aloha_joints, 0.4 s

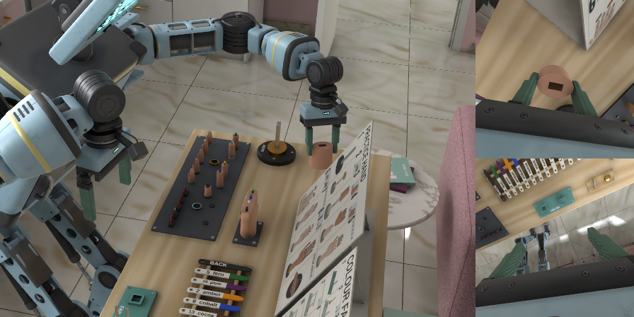R joints 153 63 -88 113 -63 112 -125, 401 -322 310, 0 0 -100, 0 -100 0, 110. L joints 122 47 -92 75 97 -79 -28, 630 322 98, 12 -17 -98, -82 -57 0, 57. Torso joints 368. Base. Camera 1004 -1190 1100, -31 77 -56, 92 39 3
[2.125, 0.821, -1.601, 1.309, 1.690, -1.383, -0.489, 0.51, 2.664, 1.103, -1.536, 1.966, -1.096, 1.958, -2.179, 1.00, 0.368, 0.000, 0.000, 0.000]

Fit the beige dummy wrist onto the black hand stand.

[2.185, 0.958, -1.622, 1.528, 1.653, -1.393, -0.112, 0.42, 2.656, 1.105, -1.540, 1.971, -1.101, 1.952, -2.179, 1.00, 0.371, 0.000, 0.000, 0.000]
